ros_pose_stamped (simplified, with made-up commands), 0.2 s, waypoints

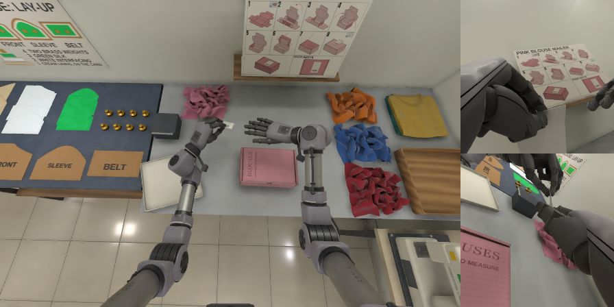R 544 -148 942, 12 27 -96, 39 87 29, 29, tips 56 104 74, 30 143 97, 5 153 102, -20 145 98, -44 122 85. L 585 32 1002, 59 -66 -46, -51 13 -85, 0, tips 15 -42 123, 21 -53 124, 5 -52 124, -12 -43 55, -28 -40 51. Base. Head 0 69. Camera 216 0 1654, 36 0 -93, 0 -100 0
right_pose: {position: {x: 0.5439, y: -0.1477, z: 0.9417}, orientation: {x: 0.205, y: 0.968, z: 0.144, w: 0.033}}
right_gripper: {position: 0.0291}
right_thumb: {thumb_x: 0.0556, thumb_y: 0.1039, thumb_z: 0.0741}
right_index: {index_x: 0.0302, index_y: 0.1426, index_z: 0.0975}
right_middle: {middle_x: 0.0050, middle_y: 0.1533, middle_z: 0.1016}
right_ring: {ring_x: -0.0201, ring_y: 0.1449, ring_z: 0.0979}
right_little: {little_x: -0.0443, little_y: 0.1221, little_z: 0.0852}
left_pose: {position: {x: 0.5847, y: 0.0324, z: 1.0025}, orientation: {x: -0.421, y: 0.742, z: -0.509, w: 0.111}}
left_gripper: {position: 0.0000}
left_thumb: {thumb_x: 0.0154, thumb_y: -0.0424, thumb_z: 0.1227}
left_index: {index_x: 0.0209, index_y: -0.0526, index_z: 0.1244}
left_middle: {middle_x: 0.0050, middle_y: -0.0521, middle_z: 0.1243}
left_ring: {ring_x: -0.0118, ring_y: -0.0430, ring_z: 0.0552}
left_little: {little_x: -0.0278, little_y: -0.0404, little_z: 0.0509}
base: {forward: 0.0000, left: 0.0000, turn_left: 0.000}
head: {pan: 0.001, tilt: 1.200}

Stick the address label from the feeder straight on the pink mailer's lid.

right_pose: {position: {x: 0.5441, y: -0.1485, z: 0.9420}, orientation: {x: 0.205, y: 0.967, z: 0.145, w: 0.034}}
right_gripper: {position: 0.0290}
right_index: {index_x: 0.0305, index_y: 0.1420, index_z: 0.0972}
right_little: {little_x: -0.0441, little_y: 0.1214, little_z: 0.0855}
left_pose: {position: {x: 0.5849, y: 0.0315, z: 1.0025}, orientation: {x: -0.422, y: 0.742, z: -0.510, w: 0.112}}
left_thumb: {thumb_x: 0.0173, thumb_y: -0.0567, thumb_z: 0.1166}
left_index: {index_x: 0.0199, index_y: -0.0415, index_z: 0.1194}
left_middle: {middle_x: 0.0050, middle_y: -0.0449, middle_z: 0.1201}
left_ring: {ring_x: -0.0117, ring_y: -0.0431, ring_z: 0.0552}
left_little: {little_x: -0.0276, little_y: -0.0402, little_z: 0.0501}
base: {forward: -0.0240, left: -0.0531, turn_left: 0.030}
head: {pan: -0.002, tilt: 1.200}
